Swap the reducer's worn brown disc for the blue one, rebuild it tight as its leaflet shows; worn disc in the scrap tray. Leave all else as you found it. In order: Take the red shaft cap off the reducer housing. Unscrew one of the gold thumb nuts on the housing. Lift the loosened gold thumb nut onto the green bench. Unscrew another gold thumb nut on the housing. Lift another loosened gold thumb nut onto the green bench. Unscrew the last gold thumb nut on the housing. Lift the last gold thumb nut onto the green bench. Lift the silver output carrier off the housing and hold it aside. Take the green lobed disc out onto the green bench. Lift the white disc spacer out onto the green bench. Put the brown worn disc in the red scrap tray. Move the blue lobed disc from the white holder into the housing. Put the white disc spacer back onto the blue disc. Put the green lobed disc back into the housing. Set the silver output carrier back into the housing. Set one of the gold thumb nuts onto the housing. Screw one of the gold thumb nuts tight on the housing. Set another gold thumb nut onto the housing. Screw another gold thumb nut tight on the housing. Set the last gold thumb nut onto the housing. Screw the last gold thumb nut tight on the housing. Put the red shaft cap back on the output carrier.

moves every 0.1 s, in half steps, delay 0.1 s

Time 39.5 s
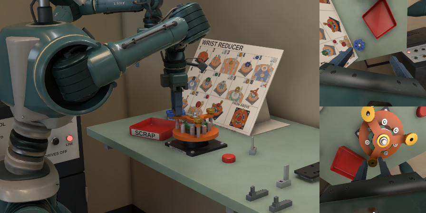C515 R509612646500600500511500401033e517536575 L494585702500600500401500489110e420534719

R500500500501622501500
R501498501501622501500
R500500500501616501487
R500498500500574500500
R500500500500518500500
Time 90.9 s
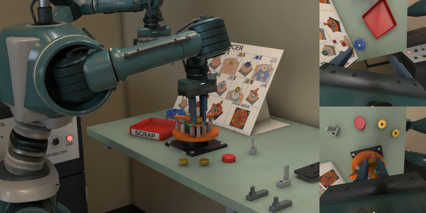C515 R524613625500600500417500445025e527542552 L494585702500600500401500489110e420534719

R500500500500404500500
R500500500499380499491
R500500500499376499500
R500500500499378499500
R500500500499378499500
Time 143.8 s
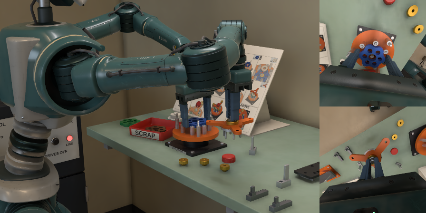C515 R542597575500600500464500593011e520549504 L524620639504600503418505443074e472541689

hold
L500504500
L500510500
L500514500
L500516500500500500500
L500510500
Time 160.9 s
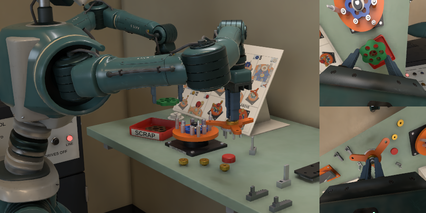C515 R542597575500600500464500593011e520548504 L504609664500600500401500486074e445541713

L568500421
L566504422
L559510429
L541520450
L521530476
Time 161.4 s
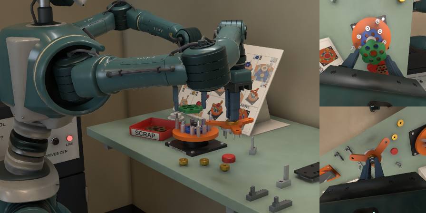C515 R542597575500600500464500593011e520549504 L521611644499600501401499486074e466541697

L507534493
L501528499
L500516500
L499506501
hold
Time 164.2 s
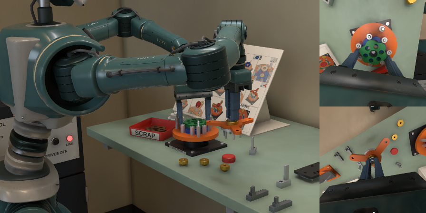C515 R542597575500600500464500593011e520549504 L523621643502600500401502486074e470546694

hold
hold
hold
hold
L500500500500500500510
L500500500500500500506
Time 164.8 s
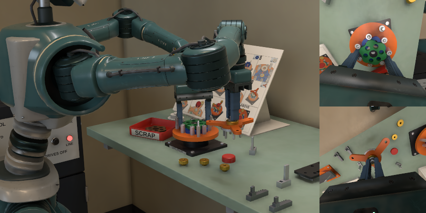C515 R542597575500600500464500593011e520549504 L522622643500600500401500486074e470547694

hold
hold
L499490499
L499470499e496476499
R496498513 L500446500500502500500
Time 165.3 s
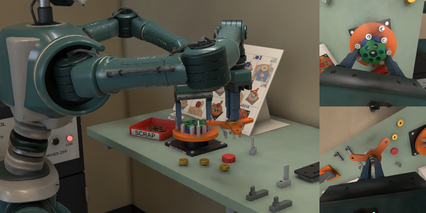C515 R542597575500600500464500593011e520549504 L522621643500600500401500486080e470547694

R489496537 L499432501500508500500
R482496561 L494420511500520500500
R476496581 L486410525500532500500
R473498589 L476416547500538500500
R471498592 L466436568501540501500
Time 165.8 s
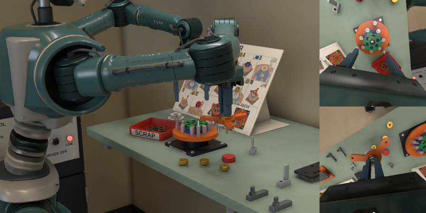C515 R538596588500600500464500593011e524548513 L521601646501600500400501503080e466538696

R471498592e516486583 L459460586500540503500
R472496593 L454482595500540503500
R473496592 L451494598500540500500
R472498591 L452500596500540500500e422514550
R472498591 L454500598501540501500e421512543
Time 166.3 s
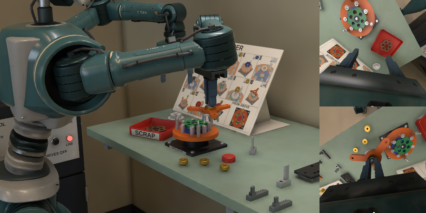C515 R531596612500600500464501593011e528545536 L509593669501600500408501538080e448538710

R472498591 L454500598501540501500
R473502589 L454502598501540501500
R473506589 L455500596500540500500
R478514574 L459500584500536500500
R486524545 L469500562500526500500
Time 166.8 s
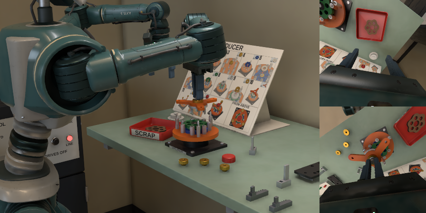C515 R524598636500600500464500593011e526545559 L497593695500600500427501568080e428543720

R496532518 L483500537503516500500
R501534504 L493498516
R500524500
R499510499 L500500500
hold
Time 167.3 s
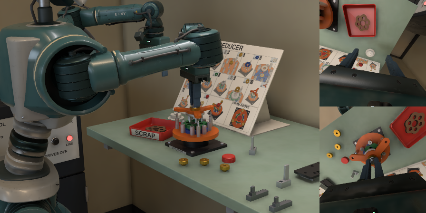C515 R523605640500600500464500593011e524549565 L494593702500600500434500575080e421545721

hold
R500498500
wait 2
R500500500
R499502501
R499508501
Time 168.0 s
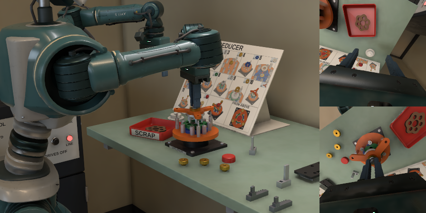C515 R523606640500600500464500593011e524550565 L494593702500600501434500575080e421545721

R499512499
R500514497
R501514499
R500514500
R499514501
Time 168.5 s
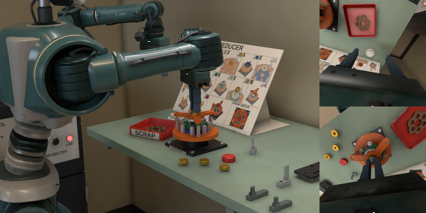C515 R523609640500600500464500593011e525551565 L494593702500600501434500575080e421545721

R499512501
R500512500
hold
hold
hold
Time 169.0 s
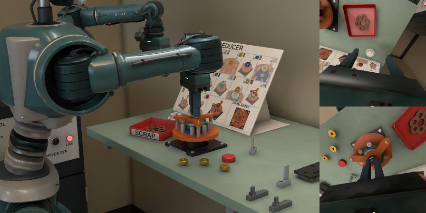C515 R523612640500600500464500593011e525553565 L494593702500600501434500575080e421545721

R500502500500500500511
hold
hold
hold
R501490496
R503472489500498500500
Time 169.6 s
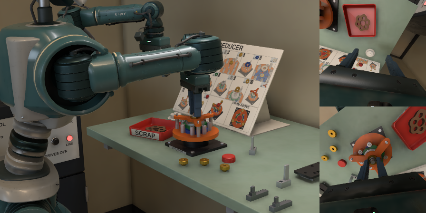C515 R523612640500600500464500593022e525553565 L494593702500600501434500575080e421545721

R510464467500494500500
R518474433500488500500
R528488407500484500500
R532496397500482500500
R531498398499480501518e510496400
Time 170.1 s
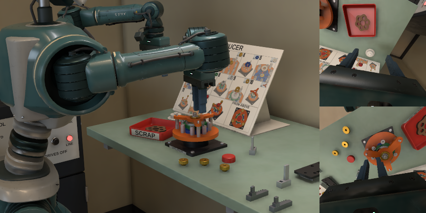C515 R526606628500600500457500590022e528550553 L494593702500600500434500575080e421545721

R531500398499480501500e503498401
R531502398499482501500e495500400
R531508398499482501500
R528524407499482501500
R524550419499482499500
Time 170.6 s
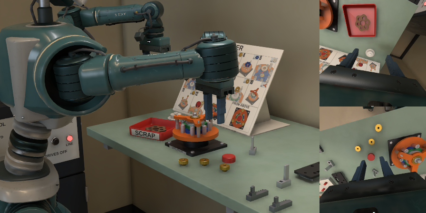C515 R535607601500600501442499582040e528551526 L494593702500600500434500575080e421545721

R517576441499482499500
R511592466500482500500
R506588486500484500500
R501568496499490499500
R500540500499494499500
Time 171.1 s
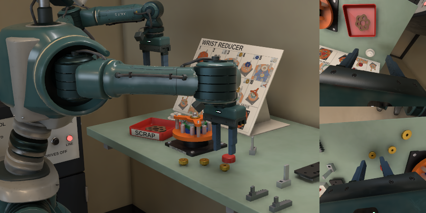C515 R539626588500600500430500571040e526560515 L494593702500600501434500575080e421545721

R499516501
R500504500
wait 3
R500500500
R500504500
R500512500
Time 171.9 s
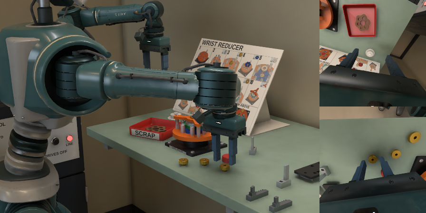C515 R539631588500600500428500570040e526562515 L494593702500600501434500575080e421545721

R500520500
R500524500
R500522500
R500512500
hold
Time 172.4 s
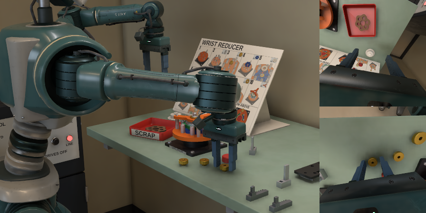C515 R539635588500600500428500570040e526564516 L494593702500600501434500575080e421545721

hold
R500500500500500500479
hold
hold
hold
hold
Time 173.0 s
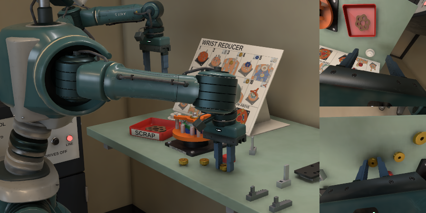C515 R539636588500600500428500570025e526565516 L494593702500600501434500575080e421545721

hold
R500500500500500500492
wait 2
R500476500500498500500
R500450500500496500500e500470494
R501418501500490500500
R500400503499482501500
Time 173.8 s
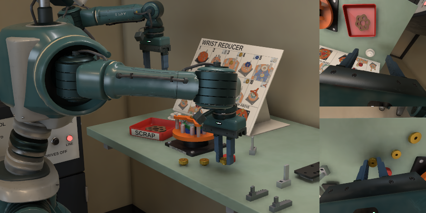C515 R539629588501600500427500568025e526562515 L494593702500600501434500575080e421545721

R494392514501478501500
R487400530500478500500
R476430561500478500500
R466462588499478501500
R459486603500476500500e516486600
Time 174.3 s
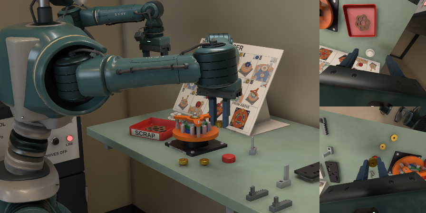C515 R535606596500600500415500552025e527552520 L494593702500600501434500575080e421545721

R458496608500478500500e509486602
R459504603501478499500
R462510595501480499500
R473518567500484500500
R486526534500492500500
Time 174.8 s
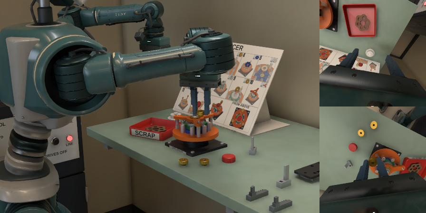C515 R525606622500600500406500535025e529550546 L494593702500600501434500575080e421545721

R496520510
R499508501
hold
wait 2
R501502501
R501504501
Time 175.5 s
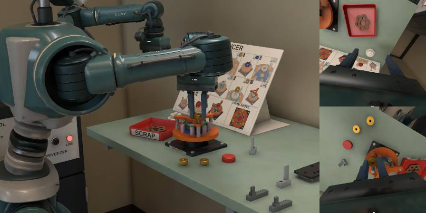C515 R524610625500600500406500533025e528552550 L494593702500600501434500575080e421545721

R501508501
R500510500
R500512500
R500514500
R501508501
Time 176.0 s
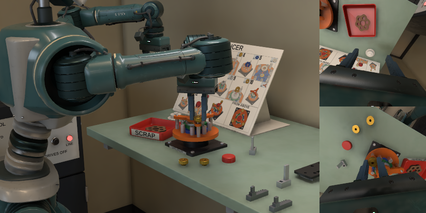C515 R524611625500600500406500533025e528553551 L494593702500600501434500575080e421545721

hold
hold
R501498501
R501488501
R501486501
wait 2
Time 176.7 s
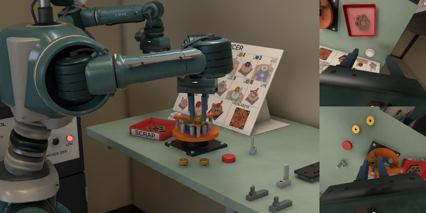C515 R524611625500600499406500533025e528553551 L494593702500600500434500575080e421545721

hold
hold
hold
hold
hold
hold
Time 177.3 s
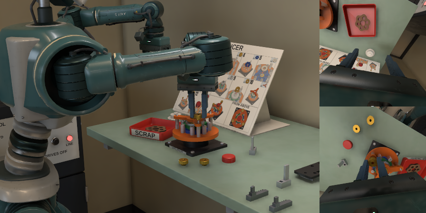C515 R524610625500600500406500533025e528552551 L494593702500600501434500575080e421545721

R497502500500502500500
R496504499
R497506497
R500510497
R500512500
R500516500
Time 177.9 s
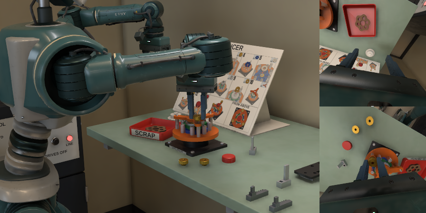C515 R524610625500600500406500534025e528552550 L494593702501600501434500575080e421545721

hold
hold
R499498499
R499488499
R497484500
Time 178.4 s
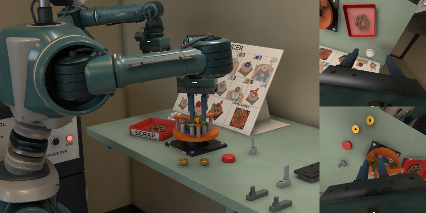C515 R524611625500600500406500534025e528553550 L494594702500600500434500575080e421545721

hold
hold
hold
hold
R501502499
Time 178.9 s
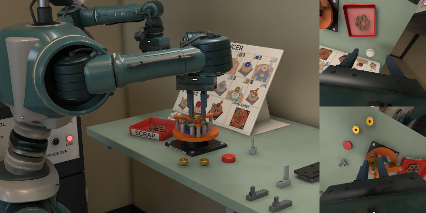C515 R523609625500600500406500534025e528552550 L494593702500600501434500575080e421545721

hold
hold
R501502504
R503504506
R503508503
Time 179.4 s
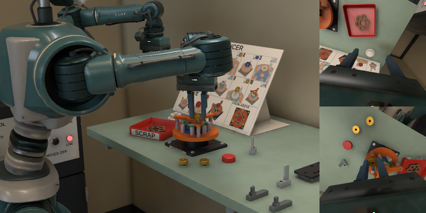C515 R524610625500600500406500534025e528552550 L494593702500600501434500575080e421545721

R501512501
R500512500
R500516500
hold
hold
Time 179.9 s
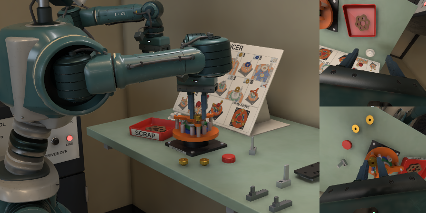C515 R524611625501600500406500534025e528552551 L494593702501600501434500575080e421545721

R500504500
R500494500
R500492500
hold
hold
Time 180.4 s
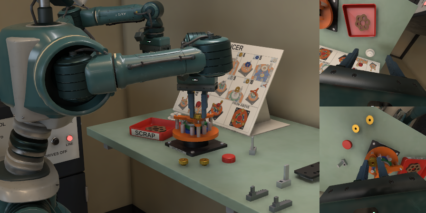C515 R524610626500600500406500534025e528552551 L494593702500600501434500575080e421545721

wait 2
R497502494
R496504490
R497508492
R500510497
R500512500 L500500500
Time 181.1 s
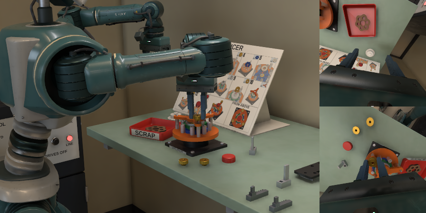C515 R523610624500600500406500534025e528552550 L494593702500600501434500575080e421545721

R500516500
hold
hold
R500504500
R500496500
R500494500
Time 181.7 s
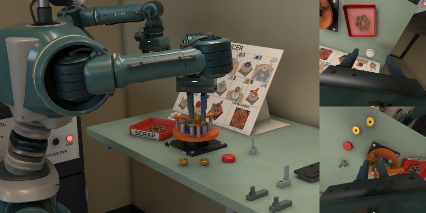C515 R523610624500600500406500534025e529552550 L494593702500600501434500575080e421545721

hold
R499496501
hold
hold
hold
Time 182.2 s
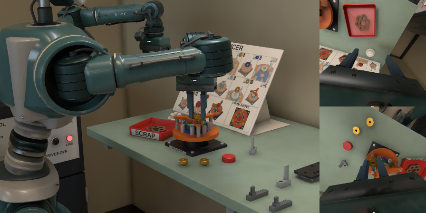C515 R523610624500600500406500534025e528552550 L494593702500600501434500575080e421545721

R504502504500498500500
R506504508
R504508507500498500500
R501512504
R501512501
R500514500
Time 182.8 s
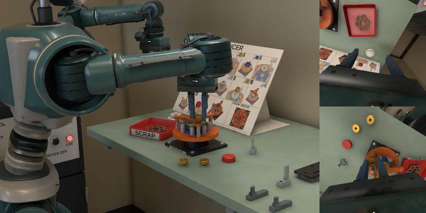C515 R524611625500600500405500533025e528553551 L494593702500600501434500575080e421545721

R500516500
hold
hold
R500508500
R500500500
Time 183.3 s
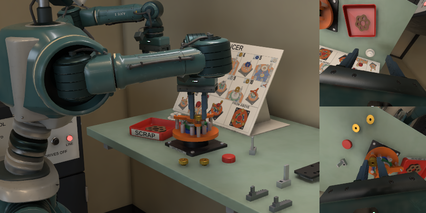C515 R524611626501600500405501533025e528553551 L494593702501600501434500575080e421545721

R500496500
R500494500
R500494497
R499498496
R499504496
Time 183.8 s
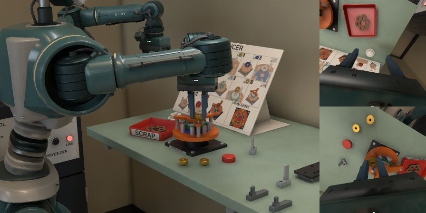C515 R524610625500600500405500532025e528552551 L494593702500600501434500575080e421545721

R499510499
R500512500
R500510500
R500506500
hold
